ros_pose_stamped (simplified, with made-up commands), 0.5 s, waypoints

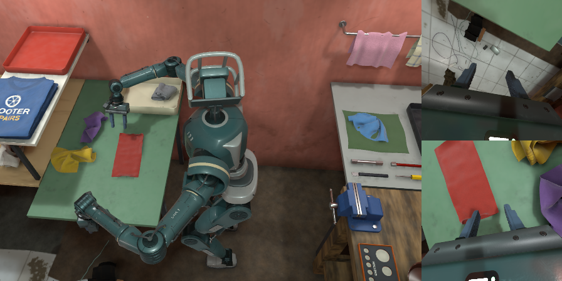R 538 -222 881, 1 44 -90, 100 -8 -3, 54. L 458 362 942, 0 0 -100, -98 -18 0, 66. Base. Camera -42 918 2274, 6 -61 -79, -100 -8 -1
right_pose: {position: {x: 0.5380, y: -0.2223, z: 0.8810}, orientation: {x: -0.717, y: -0.659, z: -0.157, w: 0.164}}
right_gripper: {position: 0.0536}
left_pose: {position: {x: 0.4577, y: 0.3615, z: 0.9422}, orientation: {x: -0.767, y: 0.642, z: -0.001, w: 0.001}}
left_gripper: {position: 0.0660}
base: {forward: 0.0000, left: 0.0000, turn_left: 0.000}

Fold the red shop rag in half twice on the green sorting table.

right_pose: {position: {x: 0.5111, y: -0.1386, z: 0.8914}, orientation: {x: -0.875, y: -0.463, z: -0.069, w: 0.123}}
right_gripper: {position: 0.0477}
left_pose: {position: {x: 0.4577, y: 0.3615, z: 0.9421}, orientation: {x: -0.767, y: 0.642, z: -0.001, w: 0.001}}
base: {forward: 0.0002, left: 0.0000, turn_left: 0.000}
